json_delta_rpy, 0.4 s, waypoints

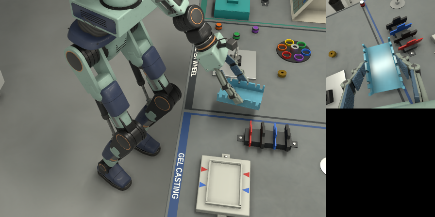R 549 -80 897, 58 18 -79, 30 -96 0, 79. Base. Camera 914 -1009 1850, -39 56 -73, 82 57 0

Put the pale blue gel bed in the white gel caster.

{"arm": {"position": {"x": 1.9, "y": -5.4, "z": 3.6}, "rotation": {"roll": 0.0, "pitch": 0.2, "yaw": -17.8}, "grip": 0.53}}
